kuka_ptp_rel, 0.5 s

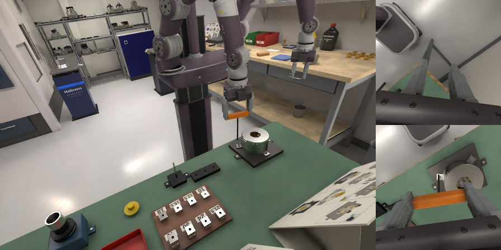R joints -24 27 24 113 2 16 40, 364 -51 1028, 1 2 -100, 31 95 2, 89. L joints 40 19 24 118 -1 20 -91, 296 388 1061, -1 0 -100, 78 62 -1, 40. Torso joints 860. Base. Camera 874 -486 1420, -78 32 -54, 45 89 -12

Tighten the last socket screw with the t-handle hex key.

R: PTP_REL {A1 0.96, A2 2.19, A3 -0.14, A4 -2.37, A5 0.15, A6 0.53, A7 -3.98}
R: GRIP(79.4)
L: PTP_REL {A1 -0.02, A2 -0.08, A3 0.02, A4 0.09, A5 -0.02, A6 -0.05, A7 0.04}
